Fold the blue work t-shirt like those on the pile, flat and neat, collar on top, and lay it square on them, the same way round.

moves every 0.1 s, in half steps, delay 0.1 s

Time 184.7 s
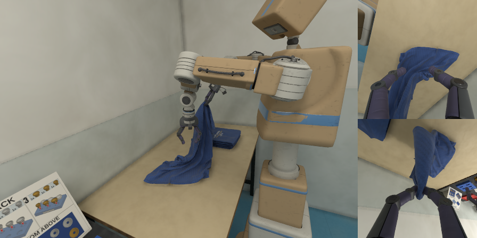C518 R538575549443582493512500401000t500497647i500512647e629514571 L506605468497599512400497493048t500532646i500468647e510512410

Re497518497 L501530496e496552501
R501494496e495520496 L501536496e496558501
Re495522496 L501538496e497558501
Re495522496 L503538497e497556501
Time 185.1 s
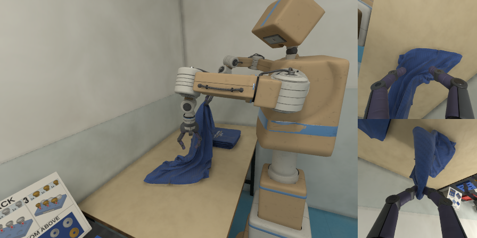C518 R538575549443582493512500401000t500497647i500512647e629517571 L506612468496599512400497493048t500532646i500468647e509520409

R501496496e495520496 L501534496e499554502
Re495518496 L501534496e499552502
Re495518496 L501532496e499550502
Re495516496 L501524496e499542502
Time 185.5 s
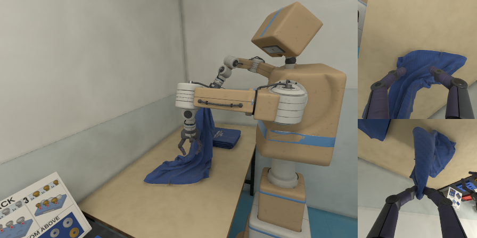C518 R538575548443582493512500401000t500497647i500512647e628522570 L506621468496599512400497493048t500532646i500468647e508532409

R501498496 L503518497e499534502
L501514496e499530502
L501508498e501522504
Le498516506
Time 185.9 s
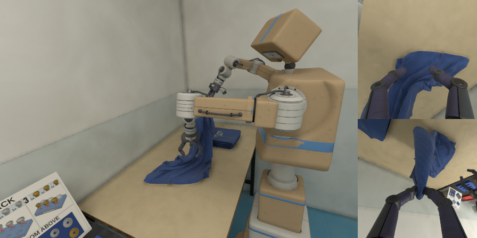C518 R538575548443582493512500401000t500497647i500512647e628524569 L506625468497599512400497493048t500532646i500468647e508540408

L501498496
hold
hold
hold
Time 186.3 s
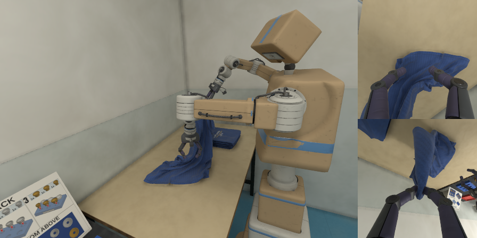C518 R538575549443582493512500401000t500497647i500512647e628525569 L506625468496599512400497493048t500532646i500468647e508542408

hold
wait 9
L504502499
L508506503502500501500
L511512504504498499500e501504503
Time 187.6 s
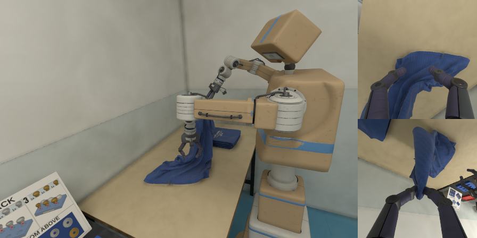C518 R538575548443582493512500401000t500497647i500512647e628525569 L506625468496599512400497493048t500532646i500468647e508542409

L515518505504496499500
L516524508506494500500
L518530510508494501500
L517534512508494501500
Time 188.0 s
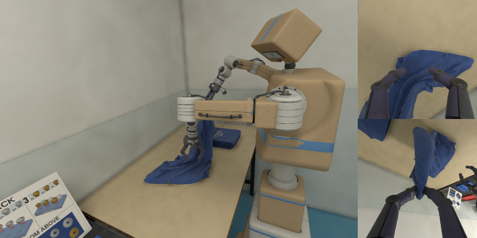C518 R538575548443582493512500401000t500497647i500512647e628524569 L509630470496599515400498491048t500532646i500468647e508544409

L517538512508494501500
L517542512509494499500
L517546512509494499500
L514546513508494501500
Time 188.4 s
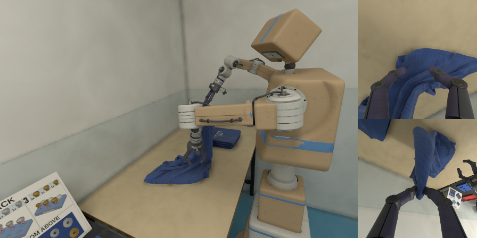C518 R538575549443582493512500401000t500497647i500512647e628524569 L513640474496598521401499485048t500532646i500468647e509553410

L513548513508494501500
L511548512508494501500
L509550511506494500500
L507550511
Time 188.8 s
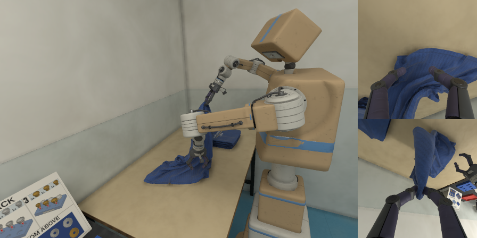C518 R538575549443582493512500401000t500497647i500512647e628524569 L515650477494597526402499481048t500532646i500468647e511560410

L506550508502500501500
L504542508
L502534505
L503526503
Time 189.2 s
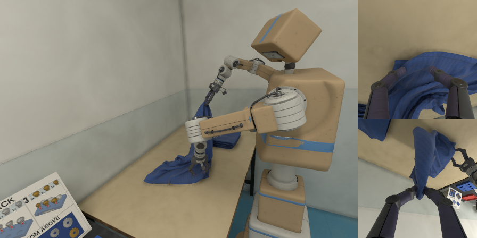C518 R538575549443582493512500401000t500497647i500512647e628524569 L516661480494596527402500480048t500532646i500468647e515567413

L501518503
L500516500
L501514498
L501510496
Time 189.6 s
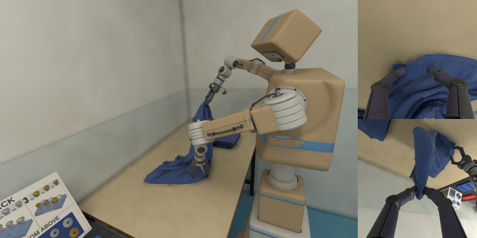C518 R538575548443582493512500401000t500497647i500512647e628524569 L516667481494596527402500480048t500532646i500468647e518571415

L501508496
hold
hold
hold
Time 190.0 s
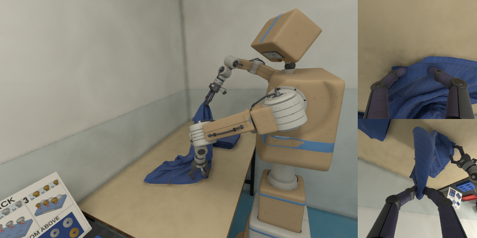C518 R538575548443582493512500401000t500497647i500512647e628524569 L516669481494596527402500480048t500532646i500468647e519572416

Lt500495500i500505500
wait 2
Lt500495500i500505500
Lt500495500i500505500
Li500505500
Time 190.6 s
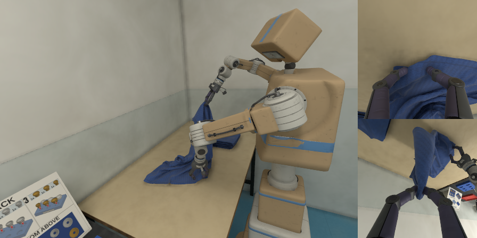C518 R538575548443582493512500401000t500497647i500512647e628524569 L516669481494596527402500480035t500525646i500473647e519572416

Lt500495500i500505500
Lt500495500i500505500
Lt500495500i500505500
Lt500495500i500505500
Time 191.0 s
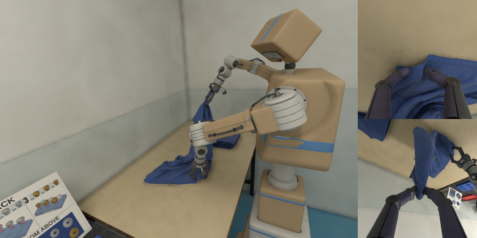C518 R538575548443582493512500401000t500497647i500512647e628524569 L516669481494596527402500480026t500520646i500478647e519572416

Lt500495500i500505500
Lt500495500i500505500
Lt500495500i500505500
Lt500495500i500505500
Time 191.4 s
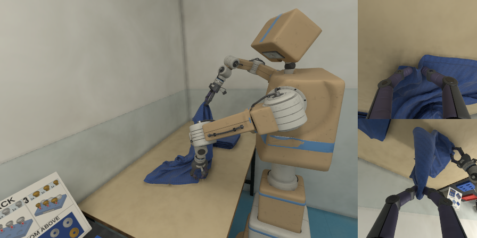C518 R538575548443582493512500401000t500497647i500512647e628524569 L516669481494596527402500480015t500514646i500483647e519572416

Lt500495500i500505500
Lt500495500i500505500
Lt500495500i500505500
Lt500495500i500506500
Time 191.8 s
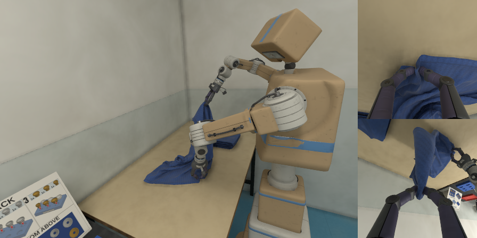C518 R538575548443582493512500401000t500497647i500512647e628524569 L516669481494596527402500480004t500509647i500488647e519572416

Lt500494500i500506500
Lt500494499i500507499
Lt500497499i500504499
Lt500488494i500518492
Lt500480489i500530484
Lt500474484i500537476
Li500537477
hold
Lt500475485
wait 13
R501496498 L501494496
R501494498 L500486494
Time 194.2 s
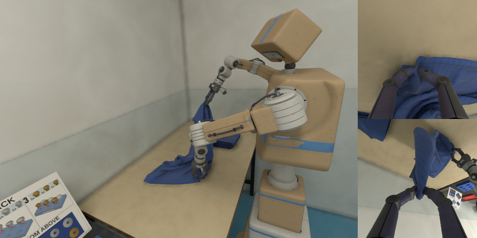C518 R538575548443582493512500401000t500497647i500512647e628524569 L516669481494596527402500480000t500506647i500489647e519572416

R499494497500502500500 L498476493499502502500
R499492497 L498466493501504503500
R498490499500502500500 L496456494501506503500
R496490501 L492448491501506503500
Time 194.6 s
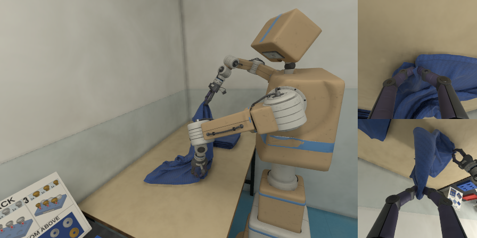C518 R537575549443582494511500401000t500497647i500512647e628524569 L515664481494596527402499482000t500506647i500489647e516569414

R495490502499502497500 L491440489501506503500e477458492
R495488502499504497500 L488434485499508502500
R495486502 L484426484501508504500
R492484504500504500500 L483422481501510504500
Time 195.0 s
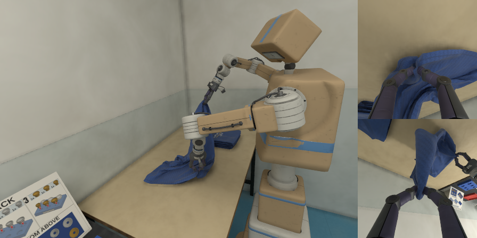C518 R536573550444583494509499400000t500497647i500512647e626523568 L513652479493596528401496487000t500506647i500489647e511560411

R492484504498508499500 L481422476500512506500
R492484504496512499500 L475422474499512508500
R490484503494514498500e486482491 L472426471497512508500
R490484505494514498500e489480490 L466426469497512508500
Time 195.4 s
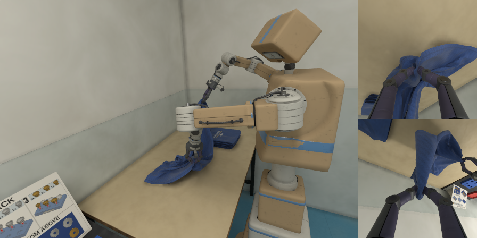C518 R534570552444583496504497400000t500497647i500512647e624521567 L508635475490595529401491495000t500506647i500489647e506550404

R492482506496512501500 L465428467499512508500
R492484504496512501500 L462428464499514508500
R490482503496514501500 L460432463497514508500
R490482503496514499500e485482488 L457430460497512508500
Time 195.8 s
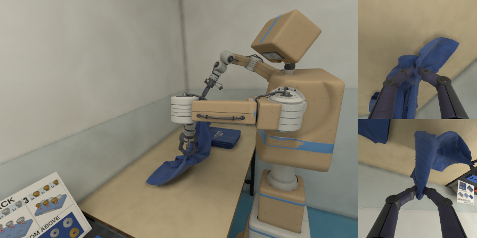C518 R532567553445583497494493400000t500497647i500512647e622518566 L500620468487595530401485504000t500506647i500489647e503539396

R490484503496512499500e486478487 L459432460499512508500
R490482505496512501500e485484488 L457432460499514508500
R492482506496514501500e484488490 L456434462499514508500
R492482506496514501500 L454432463499512508500
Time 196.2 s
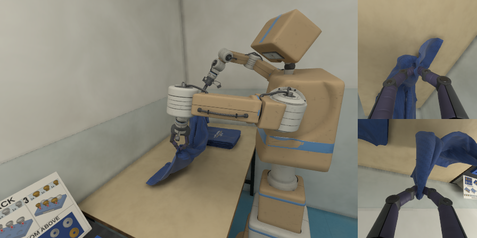C518 R529564555445584500485489402000t500497647i500512647e620514564 L490605460484594530403479514000t500506647i500489647e502530386

R490482505496512499500 L457434466499510508500
R489482507494512500500 L458434469499510510500e510462476
R489482507494514500500 L456432468500512513500e515452475
R489482507496516501500 L456432468500510513500e517454476
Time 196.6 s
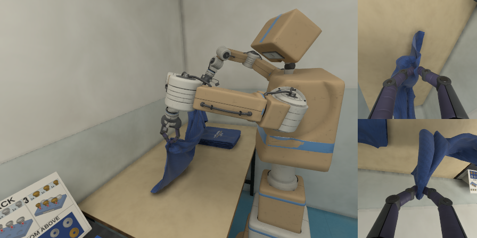C518 R527561557446584502475485404000t500497647i500512647e617512562 L480591453481593531406473523000t500506647i500489647e504522378

R489480507497514501500e484482484 L457432470502510513500
R489480509495514502500e487480483 L455434470501510515500
R489480509495514502500 L455436470499508515500
R489480509495514502500 L455436472500508513500
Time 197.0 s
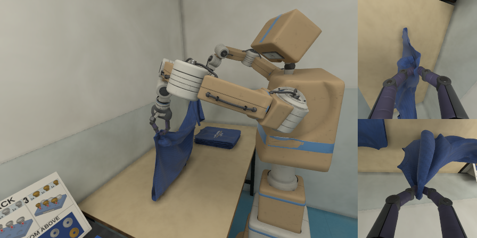C518 R524558559445584504465482408000t500497647i500512647e615509559 L470577446474590534412464530000t500506647i500489647e507513372

R489482509496514501500 L454436474502510513500
R487482508496514501500 L455438476502508513500
R487482506496512501500 L457444477502508513500
R489482507497512501500 L463448479500508513500
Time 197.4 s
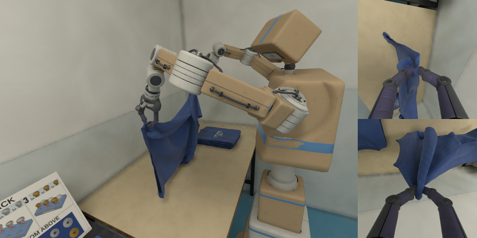C518 R520554562446584507455478413000t500496647i500512647e611507556 L459564441468587537418455535000t500506647i500489647e510509369

R494486506497510501500e486488485 L468456483501506511500
R494488504497508501500e489486483 L475462487501504509500
R496488505499506502500 L480470489500504506500
R497490503499506502500 L484474490500504506500
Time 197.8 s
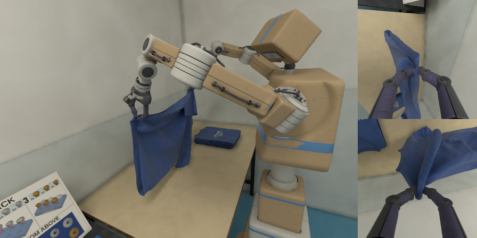C518 R517551563446584509449476418000t500496647i500512647e608504552 L450553437464585539424449539000t500506647i500489647e512505370

R499492502 L488480492
R502494501498502499500 L494488494501500503500
hold
L503496499
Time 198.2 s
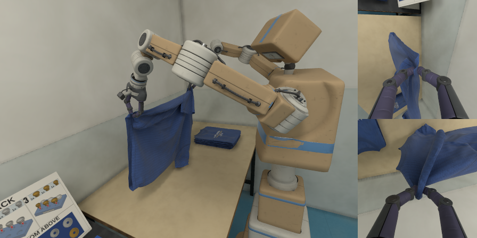C518 R516550564446583509447475419000t500496647i500512647e608503551 L448550436462584540425447540000t500506647i500489647e512504371

L504496499
hold
hold
hold
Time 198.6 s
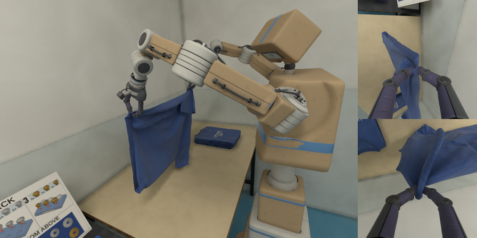C518 R516550564446584509447475419000t500496647i500512647e607503551 L447550436462583540425447540000t500506647i500489647e512504371

R504498499 L504498499
R506500500 L506498500
hold
hold
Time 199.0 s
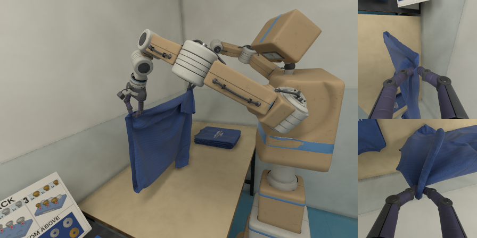C518 R517550564446584509447475419000t500496647i500512647e608503551 L448550436462583540425447540000t500506647i500489647e512504370

R504496499
hold
hold
R503500499 L504502499
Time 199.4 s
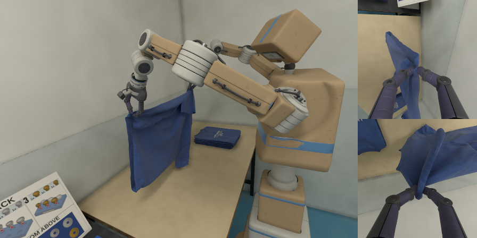C518 R517550564446584509447475419000t500496647i500512647e608503551 L448550436462583540425447540000t500506647i500489647e512504370

R503506499 L504506499
R504514499 L503514499
R504522499498500499500 L503520497498502499500
R505530498 L505528498499502497500
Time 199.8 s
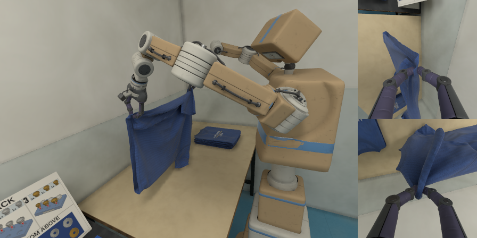C518 R517552564446584510447475419000t500496647i500512647e608504552 L448552436462583540425447540000t500506647i500489647e511505370

R505536498498500499500 L505538498499500497500
R505544498496500499500 L505544498
R507552498 L506550496499500497500
R510560497497498497500 L508558494
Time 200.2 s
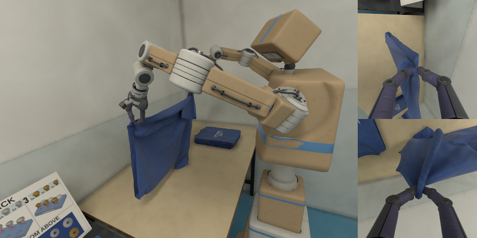C518 R517560564447584508446474420000t500496647i500512647e608509556 L448561436464584539425448541000t500506647i500489647e509509368

R510564495497498497500 L510564495499500497500
R511568493497498497500 L511568493498500495500
R515572494495498496500 L513572494498500495500e488530498
R517574493494498498500 L515574493498500495500e490528499
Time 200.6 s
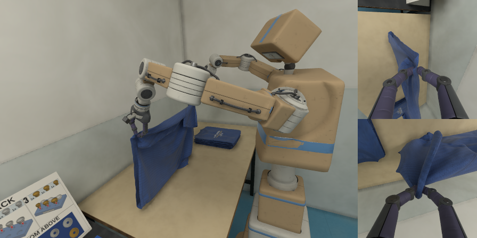C518 R519575563449586505447473420000t500496647i500512647e609516560 L449575435466586538423452542000t500506647i500489647e507516365

R520572492492498497500 L518570489496500494500
R525570489493498496500e504532512 L524570487494500494500
R529570484493498496500 L529570484492498493500
R531566483493498496500 L532566481492498491500
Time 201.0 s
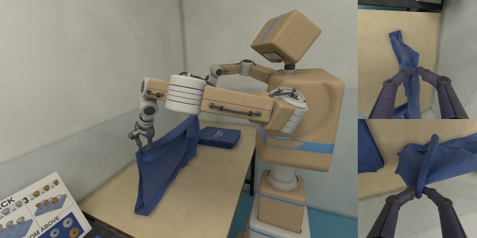C518 R523594561452588500447471420000t500496647i500512647e612526565 L454594432471589534421457543000t500506647i500489647e504524363

R536564483491498495500 L534564480494500492500
R541564480491498495500 L537564479494500492500
R539560480492498497500 L539560480492500493500
R541558478492496497500 L541558478492500493500
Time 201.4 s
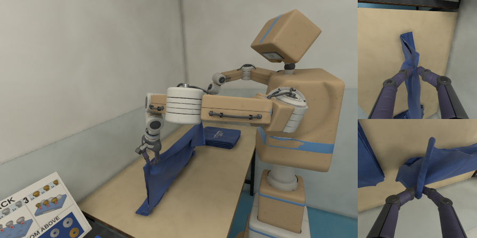C518 R529607558455589494447468421000t500496647i500512647e615532567 L460607429476592530418464544000t500506647i500489647e503529362

R546556478491496495500 L544556477492498491500
R546552476491496495500 L545552475492498491500
R549552475493496496500e520522509 L548552472492500491500
R551550475492496497500e523520508 L550548473492500493500
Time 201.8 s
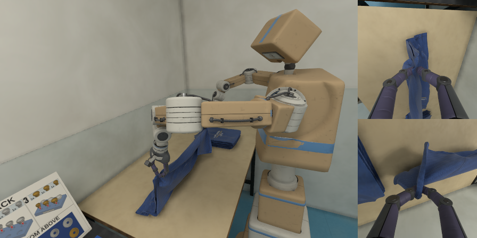C518 R540622552458590487448465422000t500496647i500512647e621540570 L470622423482595523415473546000t500506647i500489647e503535359

R553550474492496497500 L552548471490500492500
R556550473493496496500 L555550470491500490500
R553548474493496496500 L552548471492498491500
R552546471492494497500 L552546471492498491500e499516504
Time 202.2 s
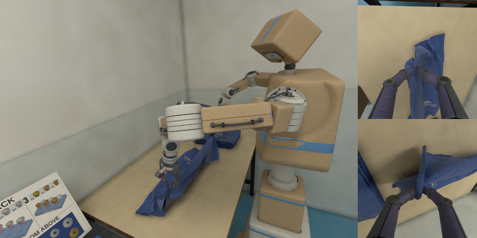C518 R550632547461590482449462422000t500496647i500512647e626544571 L480632418487598518414480547000t500506647i500489647e503539359

R554546472492492497500 L553546470492500491500
R556544473492492497500 L552544471492502491500
R556542473492492499500 L553544470492500491500
R554542472490492499500 L555542470492500491500
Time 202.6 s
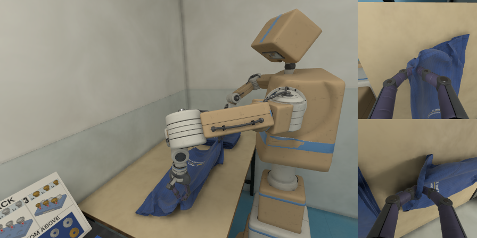C518 R561643541464590475452459422000t500496647i500512647e632550572 L491643411493599512413488548000t500506647i500489647e503543358

R554542472492492497500 L553540470492500491500
R552540471492492497500 L550540471491500490500
R549536475492492499500 L548538472490500492500
R543532479494494500500 L544532477490500492500
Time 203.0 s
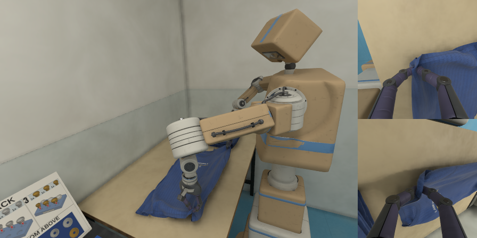C518 R574653534467588466457454422000t500496647i500512647e639556572 L504653404501600505412498548000t500506646i500489647e503550358

R541528478494494498500 L539528478492500493500
R536524481496494499500e501508498 L534524480492500493500
R531520485496496501500 L529520483494500494500
R524516487496496501500 L524516485496500494500
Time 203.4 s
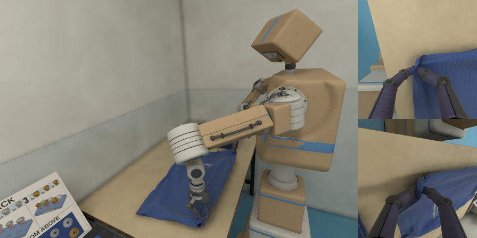C518 R582659530469587462460452422000t500496647i500512647e640558571 L512659400505600499412505548000t500506646i500489648e503554360

R521512488498496499500 L520512490495500496500
R516508491498498499500 L516510491
R511504493498498499500 L511506493499500497500
R506502496 L506502496
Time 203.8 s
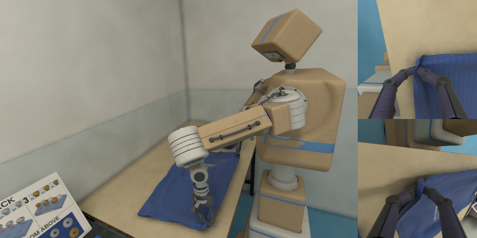C518 R586663528470586459462450422000t500496647i500512647e641560571 L516663398508600495412509547000t500506646i500489648e503556361

R503500497
hold
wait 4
R500496500 L499496497
hold
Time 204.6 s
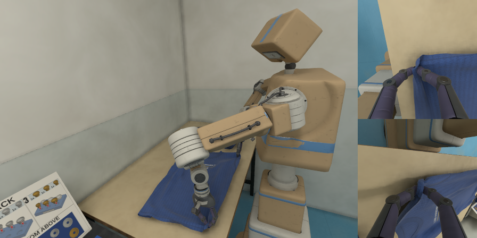C518 R587663527471586459462450422000t500496647i500512647e641560571 L517663397509599495413510547000t500506646i500489648e503557361

L501498498
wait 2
Rt500523486i500466480 Lt500478487i500534480
Rt500505494i500484491 Lt500495495i500515491
Rt500483498i500509498 Lt500517499i500490498
Rt500477499i500520499 Lt500522500i500479499
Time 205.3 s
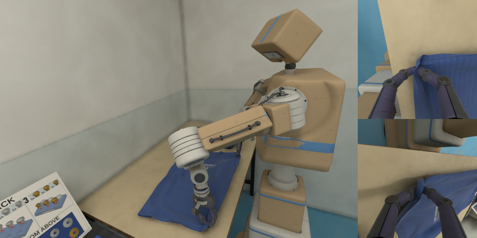C518 R586663527471586459462450422000t500495646i500511646e641560571 L516663397509599495413510547001t500507646i500490647e503557361

Rt500474500i500525501 Lt500527500i500475500
Rt500482500i500517501 Lt500516500i500483501
R501498498t500492500i500507500 Lt500506500i500493500
Ri500501500 Li500499500
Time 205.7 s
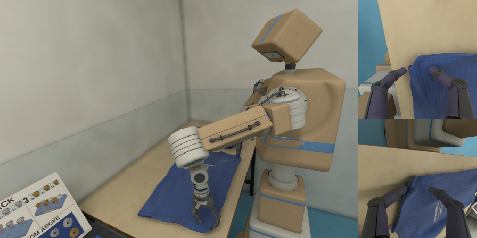C518 R586663527471586459462450422048t500468645i500532646e641560571 L516663397509599495413510547049t500534646i500468646e503557361

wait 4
R502496501 L501496498
R503492503 L499492496
R506486506 L498488493
R508480509504496501500 L498482493499500502500
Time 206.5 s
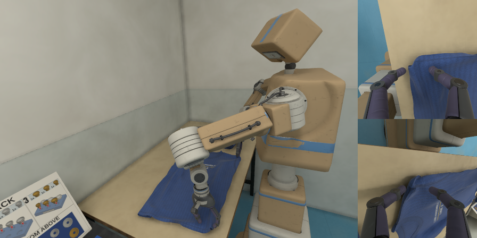C518 R587663528471586459462450422049t500467646i500532646e641560571 L516663397509599495413510547049t500533646i500467646e503556361

R507474511506492502500 L498476495501500503500
R506470513508492501500 L496472494501500503500
R504466512508490501500 L493468496501500503500e498476493
R502464511510488501500 L492466497501500503500e498474493
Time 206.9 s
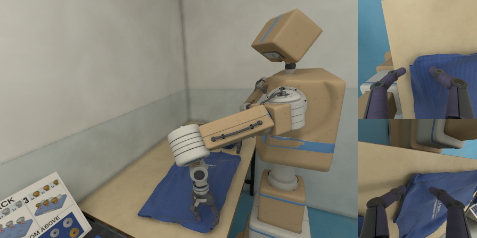C518 R588657531472588462467454418049t500467646i500532646e645555572 L515657396507600496412508547049t500533646i500467646e503552358

R501464509512484502500 L494466500501500503500e499478496
R498466506512478502500 L492470499501500503500
R496470505512474502500 L492474499
R492472504514472503500 L491474501
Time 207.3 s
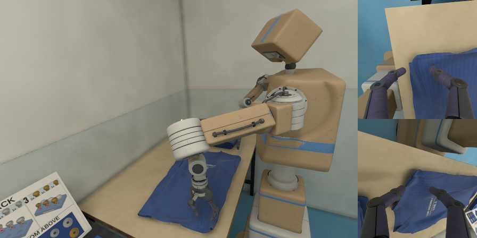C518 R588651533475590465477459412049t500467646i500532646e646552572 L513651396506600497412506547049t500533646i500467646e504548356

R490474503515472501500 L491476501501500503500
R490474505515472501500 L490478503
R488474504514472503500 L489478502
R487476506514470503500 L489478502
